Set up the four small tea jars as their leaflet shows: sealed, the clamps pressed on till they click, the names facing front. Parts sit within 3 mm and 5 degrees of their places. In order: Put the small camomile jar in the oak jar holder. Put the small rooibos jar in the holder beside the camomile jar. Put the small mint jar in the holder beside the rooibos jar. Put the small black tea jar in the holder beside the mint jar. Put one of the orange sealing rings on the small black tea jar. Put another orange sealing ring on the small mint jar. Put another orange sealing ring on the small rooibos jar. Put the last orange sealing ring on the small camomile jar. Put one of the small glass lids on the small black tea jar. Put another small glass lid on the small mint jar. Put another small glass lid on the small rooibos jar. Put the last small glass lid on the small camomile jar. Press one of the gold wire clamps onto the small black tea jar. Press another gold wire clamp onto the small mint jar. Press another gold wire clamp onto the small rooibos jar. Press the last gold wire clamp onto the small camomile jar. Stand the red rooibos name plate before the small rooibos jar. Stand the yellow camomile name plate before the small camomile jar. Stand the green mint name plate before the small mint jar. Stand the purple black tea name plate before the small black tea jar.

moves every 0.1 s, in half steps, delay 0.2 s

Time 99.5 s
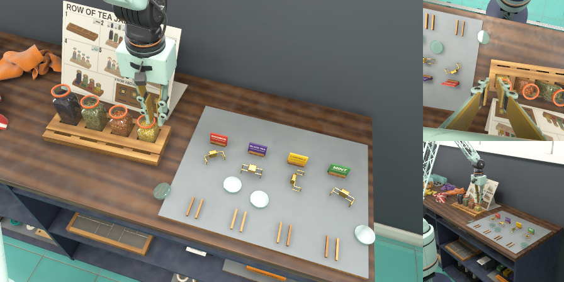C552 R475676405499600501403499524022e445505329

R594528437498500496540
R593528436498500496540
R593528436498500496533
R594528437
R593528438
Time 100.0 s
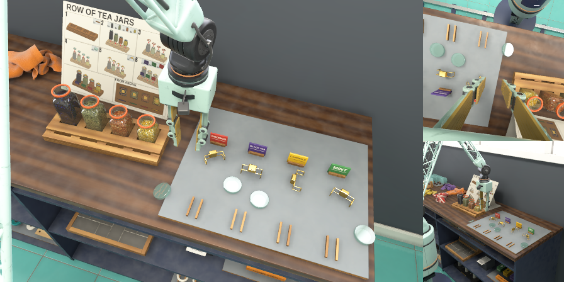C552 R499683388498600501403498524065e459507326

R591528439
R584528442
R568526454
R549526466
R526526483
